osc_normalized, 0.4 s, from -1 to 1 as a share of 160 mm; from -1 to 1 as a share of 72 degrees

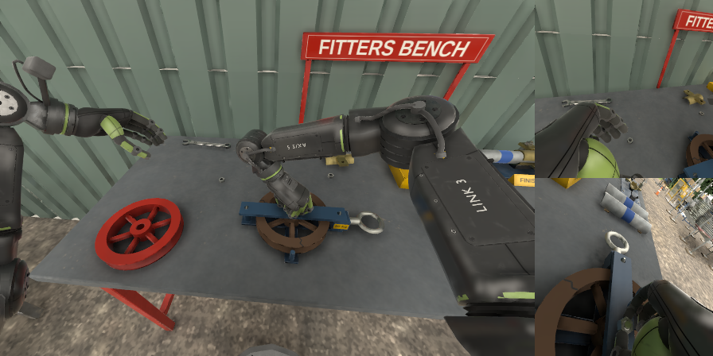R 442 -121 54, -1 0 -100, -53 -85 1, 5, tips 18 32 106, 18 61 107, 7 44 63, -10 42 57, -22 41 51. L 535 212 242, -13 -66 -74, -98 19 0, 58, tips 15 -10 124, 21 -83 125, 4 -83 125, -12 -84 122, -27 -86 109. Base. Head -7 42. Camera 106 -8 495, 74 -9 -67, -12 -99 0

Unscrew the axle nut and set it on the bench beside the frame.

[0.002, -0.012, -0.002, 0.005, 0.000, 0.640, 1.00, 0.000, 0.000, 0.000, 0.000, 0.000, 0.000, 0.000, 0.000, 0.000, -0.006, 0.007, -0.005, 0.000, 0.000, 0.000, 0.000, 0.000, 0.000, 0.000, 0.000, 0.000, -0.20, 0.000, 0.000, 0.000, 0.000, 0.000, 0.000, 0.000, 0.000, 0.000, 0.000, 0.000, 0.000, 0.000, 0.000, 0.000, 0.000, 0.000, 0.000, 0.000, 0.000]
